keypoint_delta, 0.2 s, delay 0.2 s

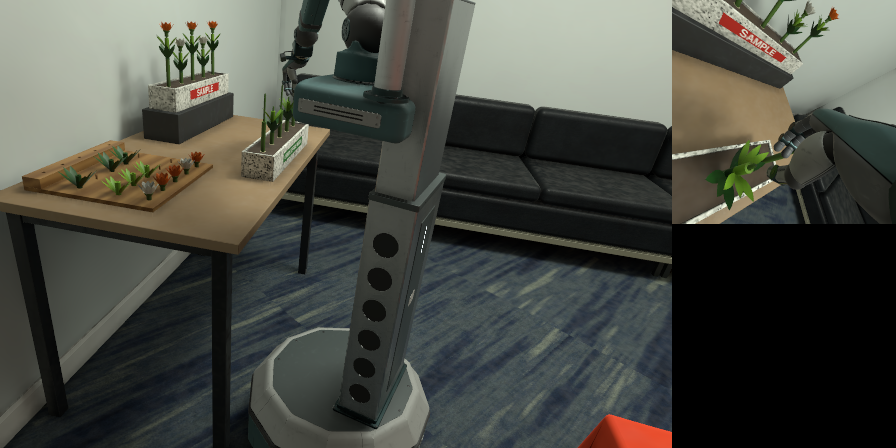R -129 307 1739, 13 99 7, -48 0 88, 22, tips 15 29 124, 24 65 125, 7 65 126. Base. Camera 1281, 5 43 90, 99 -11 0

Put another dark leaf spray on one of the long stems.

R493516504512498511512499500t500500500i500499500m500500500 B500500500
